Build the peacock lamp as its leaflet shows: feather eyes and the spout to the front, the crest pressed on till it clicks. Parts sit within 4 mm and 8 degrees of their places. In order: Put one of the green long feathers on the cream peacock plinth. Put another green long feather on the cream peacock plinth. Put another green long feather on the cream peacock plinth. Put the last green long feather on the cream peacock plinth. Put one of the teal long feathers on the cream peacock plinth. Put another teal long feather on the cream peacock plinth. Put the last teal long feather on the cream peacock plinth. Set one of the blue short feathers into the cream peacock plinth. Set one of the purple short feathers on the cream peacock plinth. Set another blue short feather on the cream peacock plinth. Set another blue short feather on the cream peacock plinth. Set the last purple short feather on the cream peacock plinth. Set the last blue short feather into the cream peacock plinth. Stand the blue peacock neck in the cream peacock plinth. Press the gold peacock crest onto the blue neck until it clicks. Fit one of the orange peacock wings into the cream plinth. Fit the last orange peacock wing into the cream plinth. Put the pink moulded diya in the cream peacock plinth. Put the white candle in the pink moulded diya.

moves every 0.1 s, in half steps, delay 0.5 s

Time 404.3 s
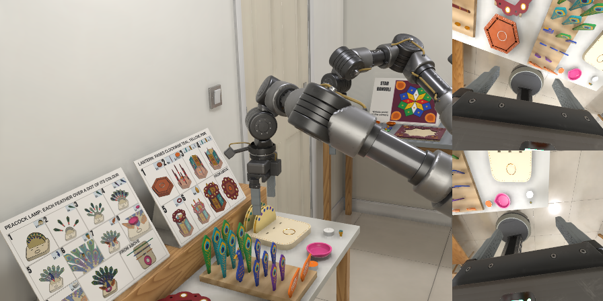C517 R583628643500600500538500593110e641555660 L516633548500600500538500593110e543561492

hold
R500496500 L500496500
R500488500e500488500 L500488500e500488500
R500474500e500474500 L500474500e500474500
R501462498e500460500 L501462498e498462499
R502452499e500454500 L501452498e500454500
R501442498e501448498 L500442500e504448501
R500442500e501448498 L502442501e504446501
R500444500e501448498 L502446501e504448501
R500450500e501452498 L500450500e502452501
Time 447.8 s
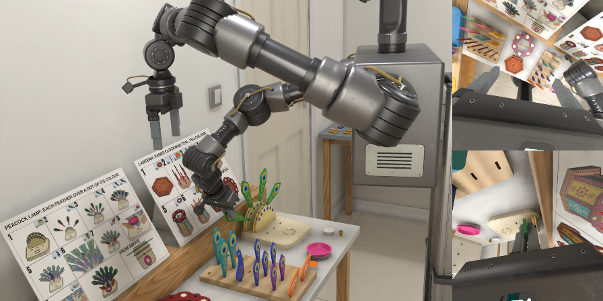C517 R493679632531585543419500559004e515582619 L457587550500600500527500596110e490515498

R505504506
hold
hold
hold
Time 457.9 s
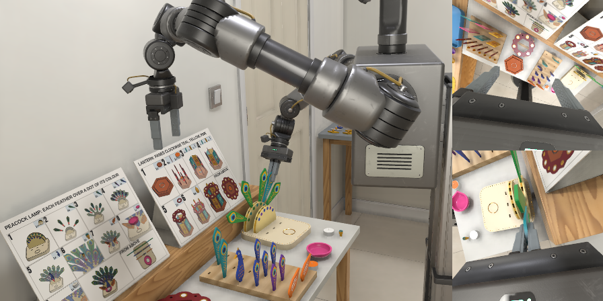C517 R530672689471586459419500558004e597570700 L457587550500600500527500596110e490515498

hold
hold
R511472514
R518444524
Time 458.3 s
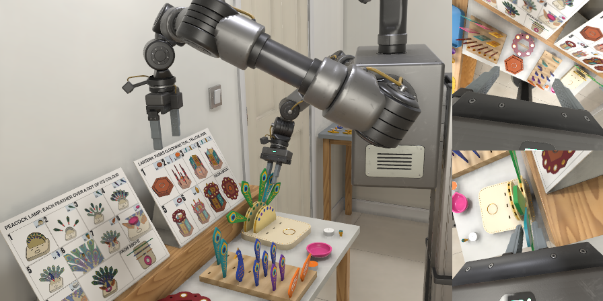C517 R530673688470586459419500559020e597570700 L457587550500600500527500596110e490515498

R516418517502498499500
R504414493505498497500
R481424457507498496500
R462440424510498493500
R450460402511496491500e452480499
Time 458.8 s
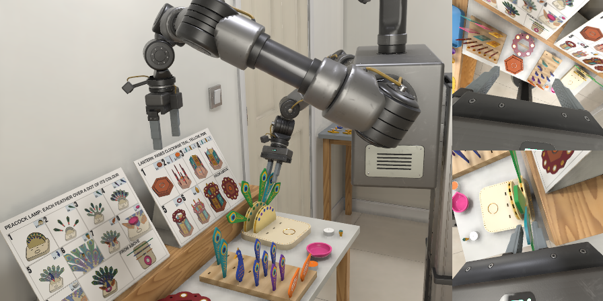C517 R531668691470586459419500559020e600568700 L457588550500600500527500596110e490515498

R445474396513496491500e433482495
R446488394513496491500e414484494
R446496392515496492500e399488483
R448506393515496490500e383490474
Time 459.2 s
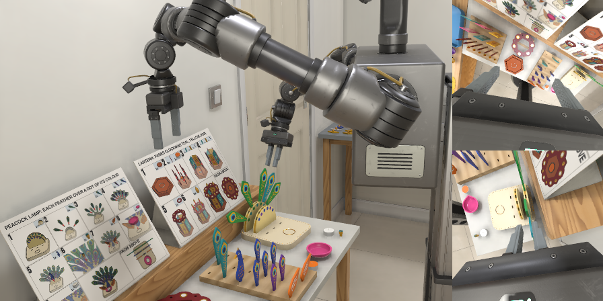C517 R528652682473589464419499558020e604563700 L458587550500600500527500596110e490515498

R446514392516496488500e368496461
R446522394516496488500e362500451
R444524398516496488500e360502436
R444530398517496491500e361506426
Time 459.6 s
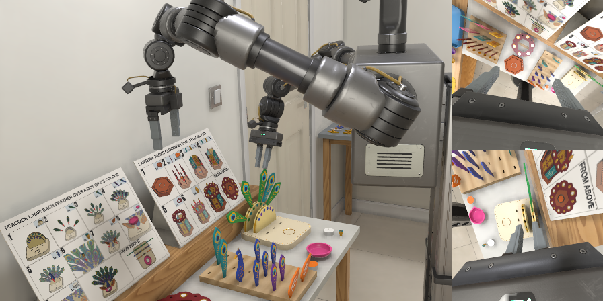C517 R518650662480594472417498556020e588560699 L457587550500600500527500596110e490515498

R443534402517496491500e364510410
R441536401515496490500
R437534402513498491500
R437532402513498491500
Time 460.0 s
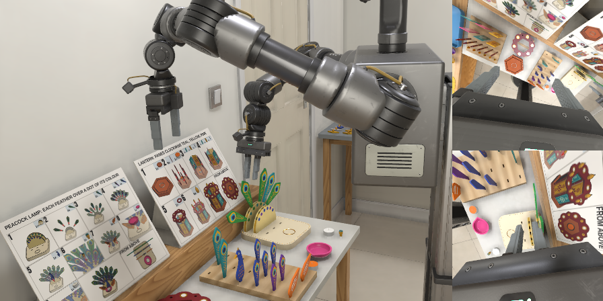C517 R508654644487597481416499554020e562559690 L457588550500600500527500596110e490515498

R436528404510498493500
R440526405510498495500
R446526407507498496500
R460524424507498496500e454518401
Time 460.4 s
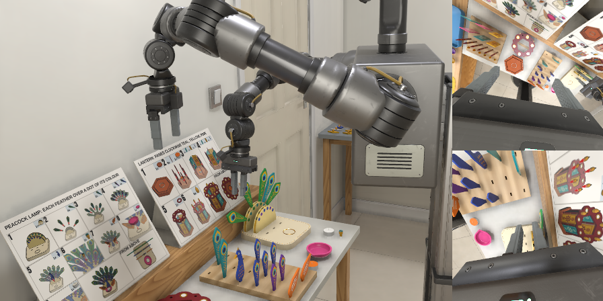C517 R497661625494599491414499552020e537562671 L457587550500600500527500596110e490515498

R472518446e468512426
R485508473e483502459
Re495502488
R499500502
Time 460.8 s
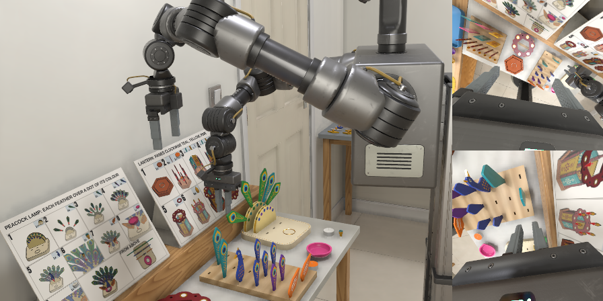C517 R485666606499600498414500551020e521567648 L457588550500600500527500596110e490515498

hold
hold
hold
hold
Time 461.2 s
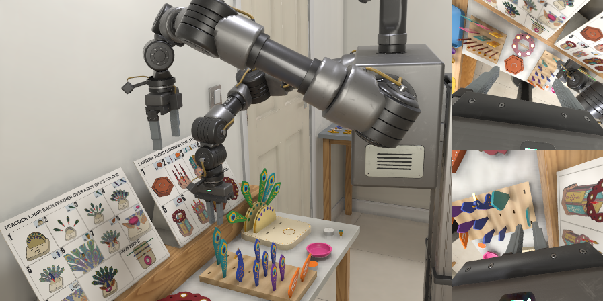C517 R481668599500600500414500550020e517569638 L457587550500600500527500596110e490515498

hold
hold
hold
hold
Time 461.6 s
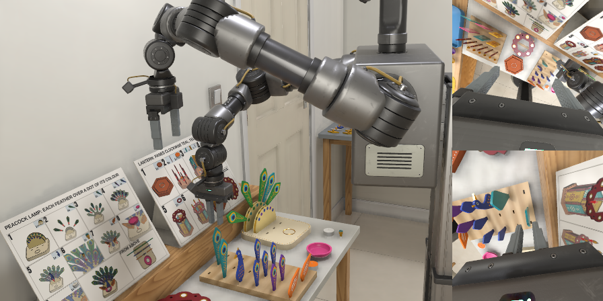C517 R481669599500600500413500550020e517569638 L457588550500600500527500596110e490515498

R500520500
R500542500
R502556501
R499554502
R499548502
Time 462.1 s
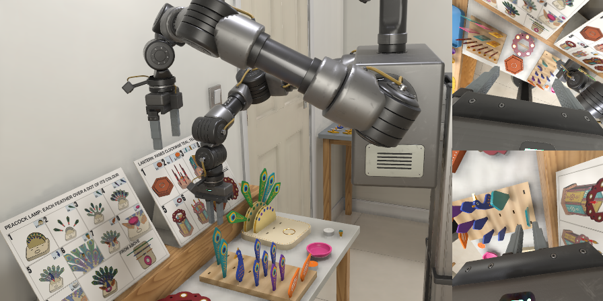C517 R481669599500600500413500550020e517569638 L457587550500600500527500596110e490515498

R500540500
R501524498
hold
hold
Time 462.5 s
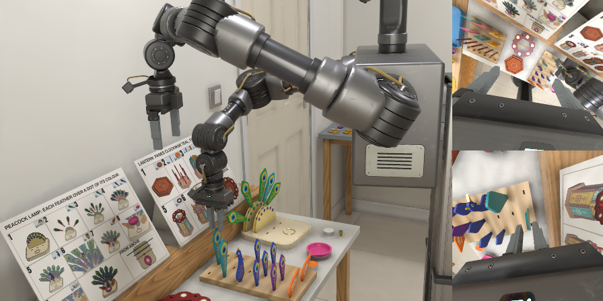C517 R481678599500600500413500550020e517576636 L457587550500600500527500596110e490515498

R500498500500500500480
hold
hold
hold
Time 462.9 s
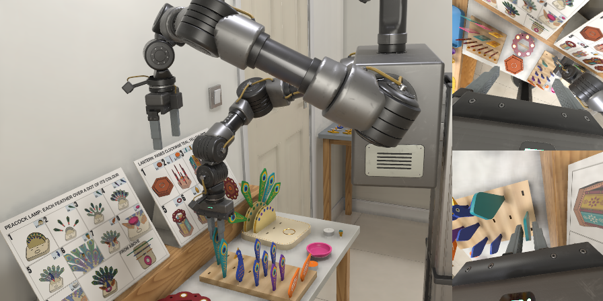C517 R481683599500600500413500550020e518580635 L457587550500600500527500596110e490515498

hold
hold
hold
hold
R500476500
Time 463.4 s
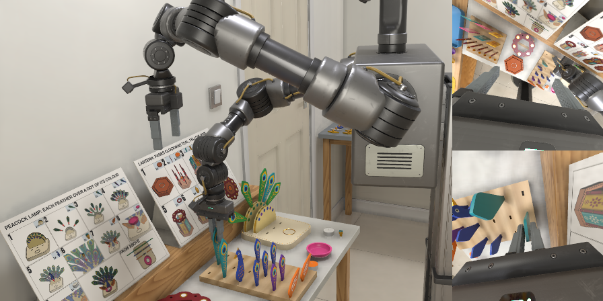C517 R481683599500600500413500550004e518580635 L457587550500600500527500596110e490515498

R503454503
R511438518e504450535
R526440541500502500500e511450553
R539446566500504500500e524452574
R553454582501504498500
R560462593501504498500
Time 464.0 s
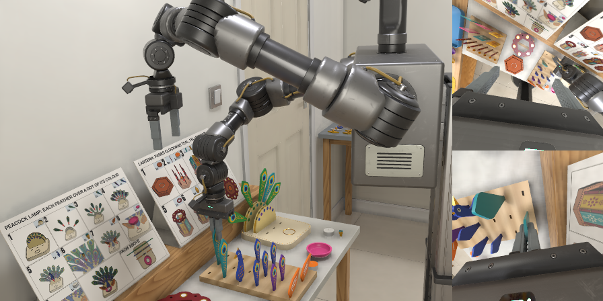C517 R481679599500600500413500550004e518577636 L457588550500600500527500596110e490515498

R562468595500504500500
R563470598500506500500
R561472597
R561474597501504498500e572472582
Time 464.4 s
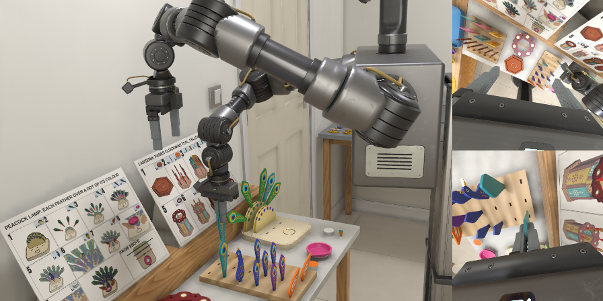C517 R488668610499600500414499552004e522567650 L457587550500600500527500596110e490515498

R561474599501504498500e577470577
R556472600501506498500e581470572
R554474601
R548476600500504500500
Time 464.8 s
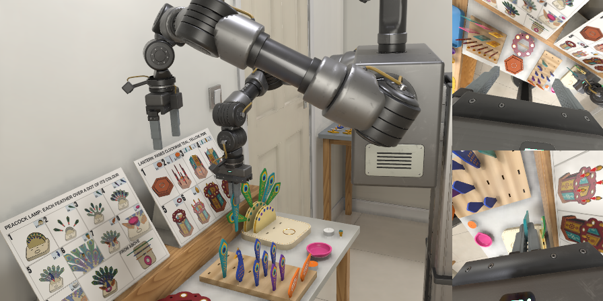C517 R500662629499600500416499554004e535563669 L457587550500600500527500596110e490515498

R541480593500504500500
R529486577
R519490558
R508496529
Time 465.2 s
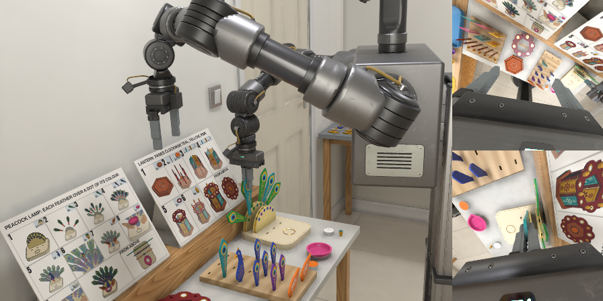C517 R511657648500600500418500557004e551557683 L457587550500600500527500596110e490515498

hold
hold
hold
hold
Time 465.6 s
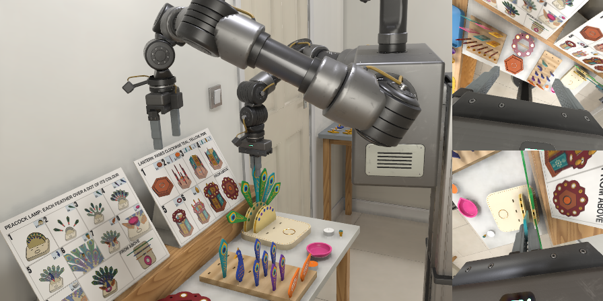C517 R518654665500600500419500558004e564556690 L457587550500600500527500596110e490515498

hold
hold
hold
hold
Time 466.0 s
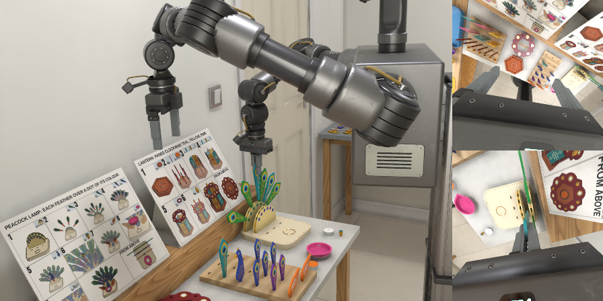C517 R518654665500600500419500558004e565556691 L457588550500600500527500596110e490515498

R491504508500502500500
R483512514
R483518514
R490520505
R496516501499500502500
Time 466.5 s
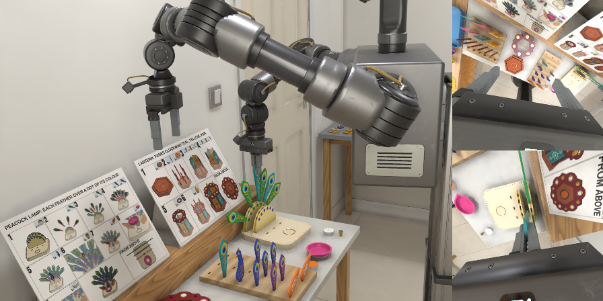C517 R518654665500600500419500558004e565556691 L457587550500600500527500596110e490515498

R500514500
R502508501
hold
hold
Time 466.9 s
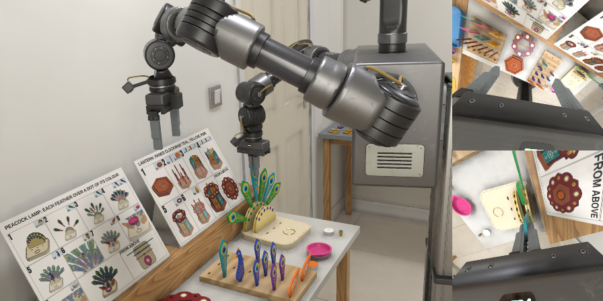C517 R515658667500600500419500559004e563558690 L457588550500600500527500596110e490515498

hold
R500506500e497500497
R500514500e493500496
R500520500e494506498
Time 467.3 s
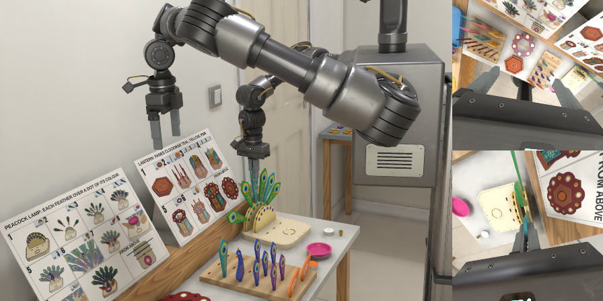C517 R515659668499600500419500559004e563559690 L457587550500600500527500596110e490515498

R500518500500500500516
R500512500
hold
hold
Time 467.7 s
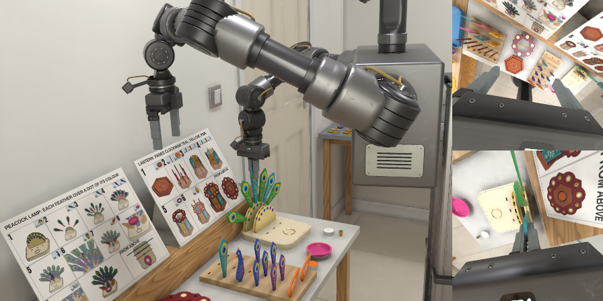C517 R515660668500600500419500559004e562559690 L457587550500600500527500596110e490515498

R501500498
hold
hold
hold
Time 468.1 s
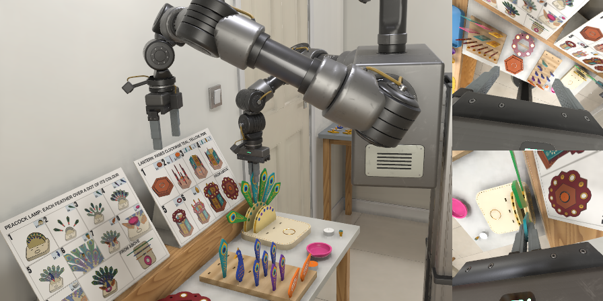C517 R515663668500600500419500559020e562560689 L457587550500600500527500596110e490515498

R500468500
R499438496
R493422481498498501500
R489432459495498503500
R478462427491498503500
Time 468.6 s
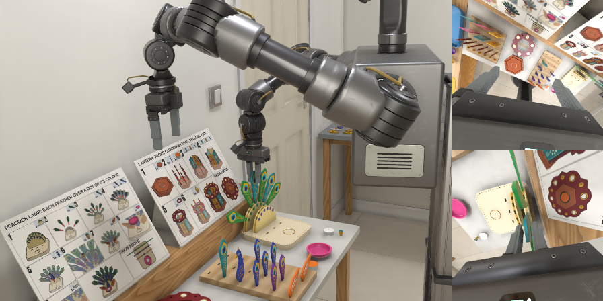C517 R515663667500600500419500559020e562560689 L457587550500600500527500596110e490515498

R469492401490496505500e460498480
R462516387488496507500e444510469
R465524385490496507500
R465530385490496505500
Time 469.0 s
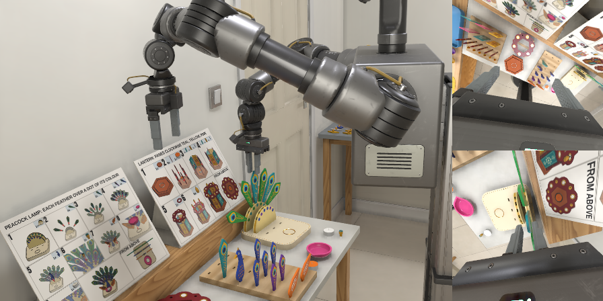C517 R513649663498600497419500558020e563554690 L458587550500600500527500596110e490515498

R466532388490496505500
R466534390490498505500
R466534390490498505500e439532447
R464536389490496505500
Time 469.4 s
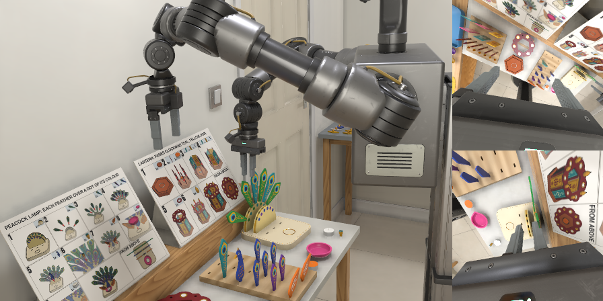C517 R507651644494599491417500556020e554555685 L457588550500600500527500596110e490515498

R463536391491496508500
R464534389490496507500
R463532391489496509500
R465530394487496509500e460542438
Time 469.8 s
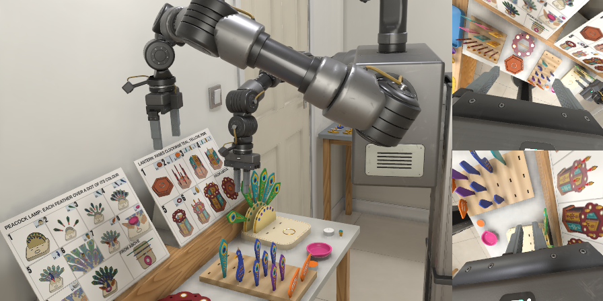C517 R501658622492598485416501555020e541562675 L457587550500600500527500596110e490515498

R467528399489496509500e465536442
R474522419490496507500e474528453
R481518442492498506500
R490508472
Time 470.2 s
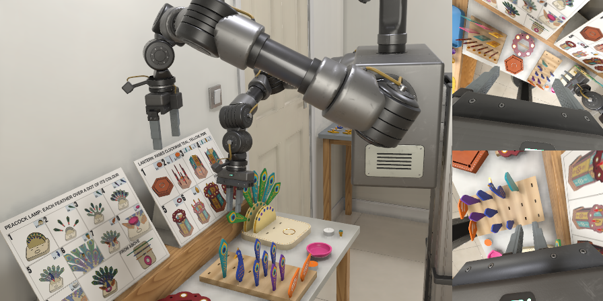C517 R493665601488597478415501552020e531570663 L457587550500600500527500596110e490515498

R497502489
hold
hold
hold
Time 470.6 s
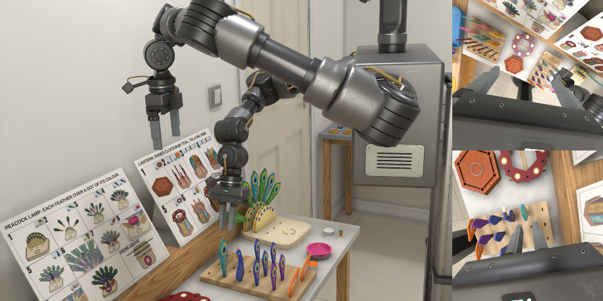C517 R488670585484594471414501550020e526576653 L457588550500600500527500596110e490515498

hold
R500500500
hold
hold
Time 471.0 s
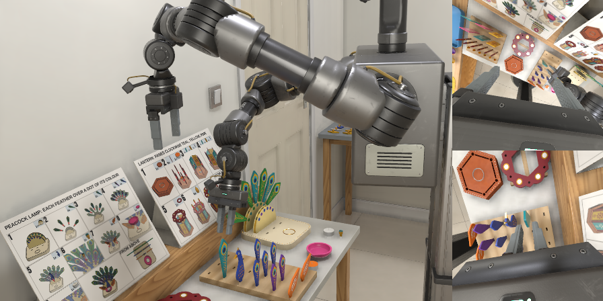C517 R488670583483594471414500550020e525577652 L457587550500600500527500596110e490515498

R497520495
R493540488499500502500
R492554483
R491550483
R492544485
R493536488
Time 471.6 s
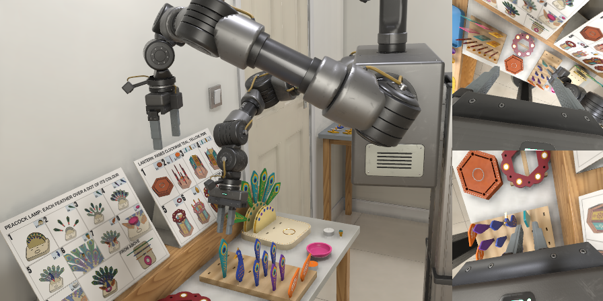C517 R487670583483594471414500550020e525578652 L457587550500600500527500596110e490515498

R496520493
hold
R499500502500500500500
R499500502500500500480
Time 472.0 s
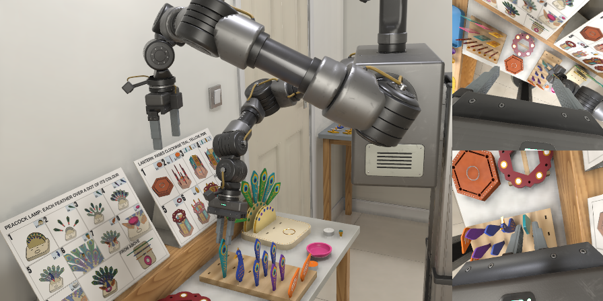C517 R486680580483594470414500550020e525585648 L457588550500600500527500596110e490515498

hold
hold
hold
hold
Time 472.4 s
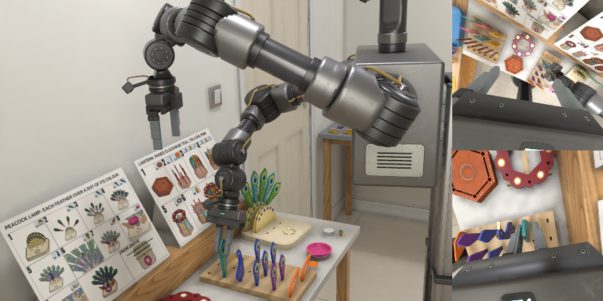C517 R485683579483594470414500550020e525587646 L457587550500600500527500596110e490515498

hold
hold
hold
R500476500
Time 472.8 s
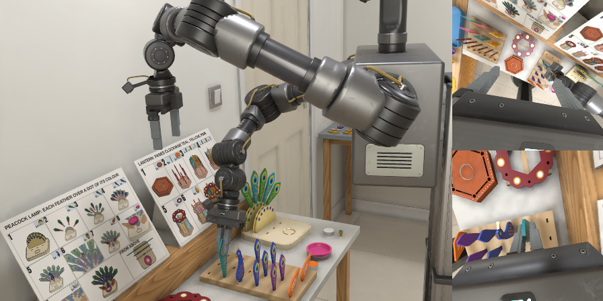C517 R485683579483594470414500550005e525587646 L457587550500600500527500596110e490515498

R501452504e493462510
R506442529508500494500
R514450560519502487500
R521464592527504479500
R526474612532506476500
R527482627535506475500e499450510
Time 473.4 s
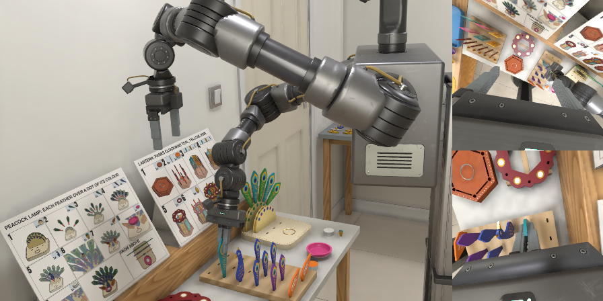C517 R485681579482594470414500550004e524584647 L457588550500600500527500596110e490515498

R530484632536506477500e496456505
R531486630536506477500e499464504
R533488629536506477500e496472499
R534488625536506477500
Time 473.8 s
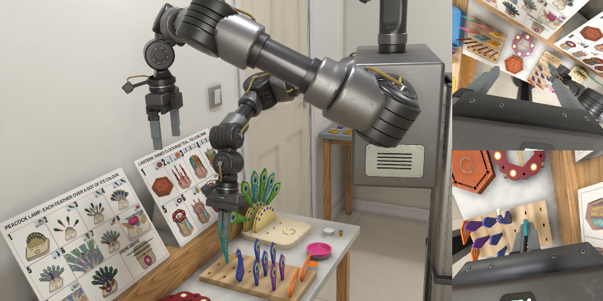C517 R488672592491598482414501552004e523574650 L457587550500600500527500596110e490515498

R533488616533504479500
R524488595528504483500
R518490568520502487500
R510494538512502493500
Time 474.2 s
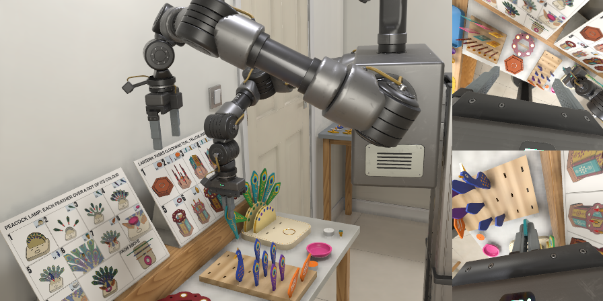C517 R494669619507599508417501556004e523566651 L457587550500600500527500596110e490515498

hold
hold
hold
hold
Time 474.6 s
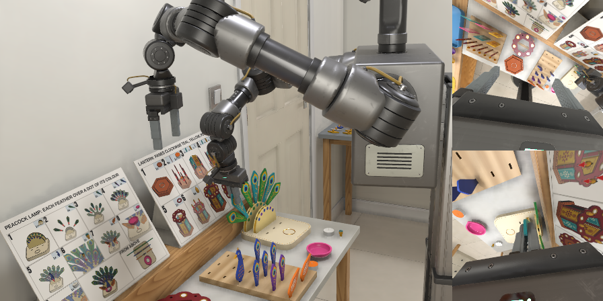C517 R498667637518595524419500559004e523564651 L457588550500600500527500596110e490515498

hold
hold
R493506510
R486510521501500498500
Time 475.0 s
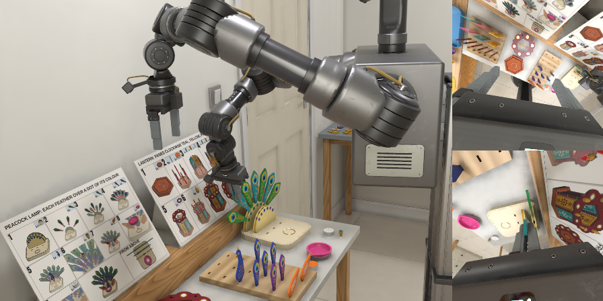C517 R499666640520594527419500559004e523564651 L457587550500600500527500596110e490515498

R489514522
R499514516
R505514510
R506510508
hold
R501502502
